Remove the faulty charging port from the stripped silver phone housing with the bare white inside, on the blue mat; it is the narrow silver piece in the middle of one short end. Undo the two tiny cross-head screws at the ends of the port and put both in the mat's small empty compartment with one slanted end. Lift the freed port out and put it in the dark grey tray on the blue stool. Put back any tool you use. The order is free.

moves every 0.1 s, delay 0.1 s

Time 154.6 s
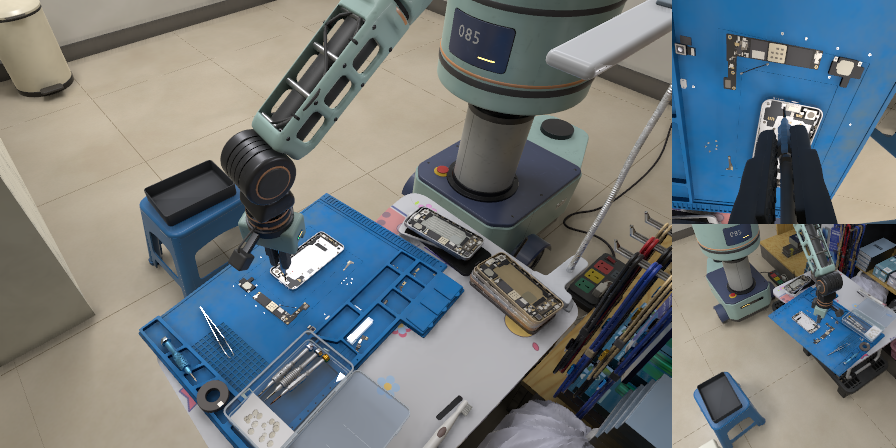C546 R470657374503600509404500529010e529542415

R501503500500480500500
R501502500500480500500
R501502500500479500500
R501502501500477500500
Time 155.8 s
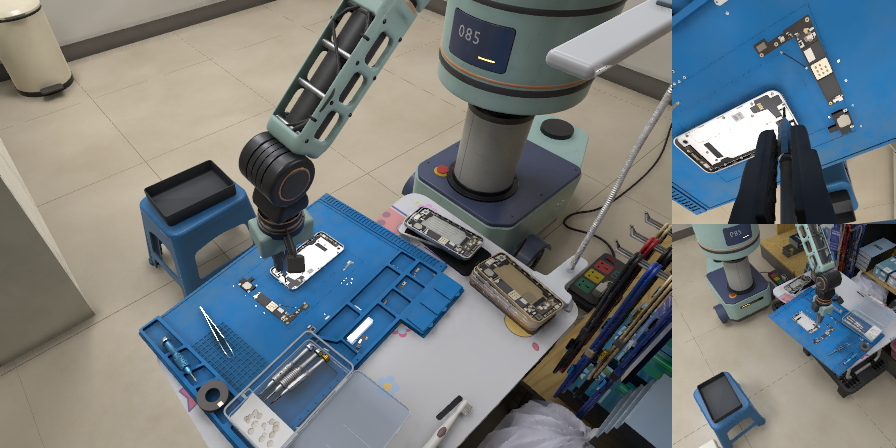C546 R471658374494600508419500441010e530535414

R501502502500458500500
R501503502500460500500
R501503501500471500500
hold
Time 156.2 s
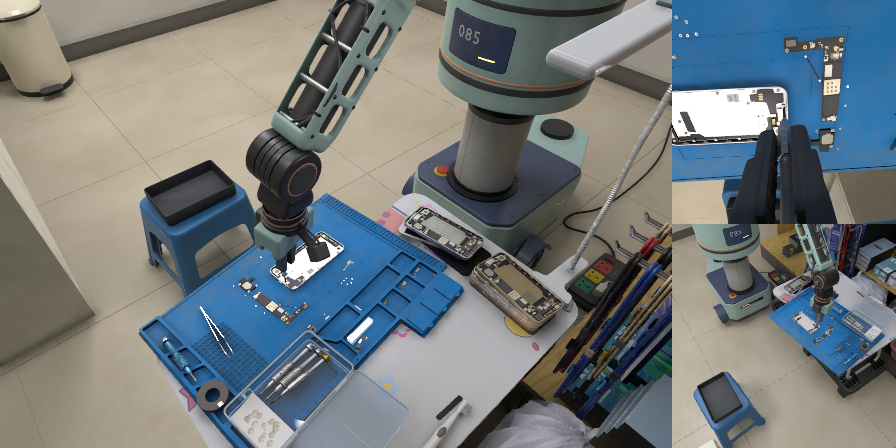C546 R471658374491600504455500411010e528532415

R501503501500492500500
hold
hold
hold
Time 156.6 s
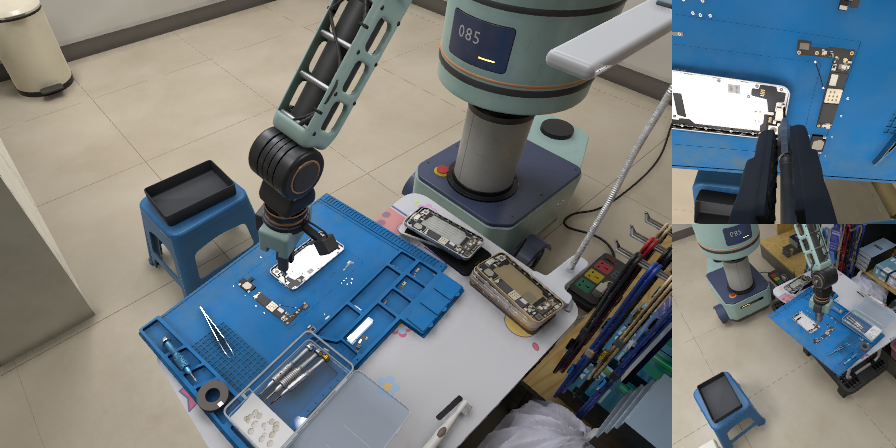C546 R471658374491599504461500408010e528531416

R501502501500487500500
R501502502500474500500
R501502502500463499500
R501502503500458499500
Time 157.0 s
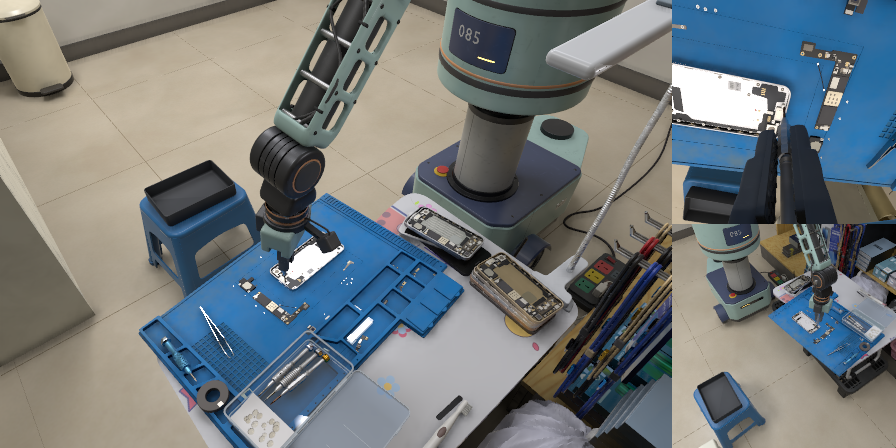C546 R471658374490599502480499402010e526529417

R501502503501456499500
R501502503501455500500
R500502502501455500500
R500502502500455500500
